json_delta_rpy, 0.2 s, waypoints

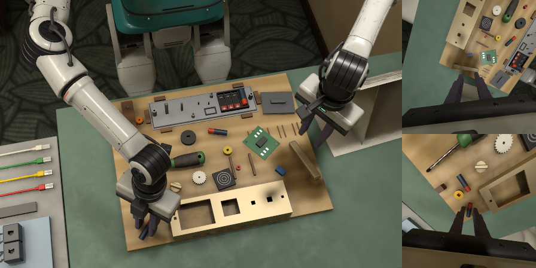R 644 -173 836, 16 -13 -98, 65 76 0, 24. L 544 230 949, 0 0 -100, -83 -56 0, 34. Base. Camera 957 -140 1904, -43 12 -89, 21 98 3

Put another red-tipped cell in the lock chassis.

{"right": {"position": {"x": 0.7, "y": 0.7, "z": -5.7}, "rotation": {"roll": 0.0, "pitch": -0.1, "yaw": 0.1}}, "left": {"position": {"x": 0.0, "y": 0.1, "z": 0.0}, "rotation": {"roll": 0.0, "pitch": -0.1, "yaw": 0.0}}}
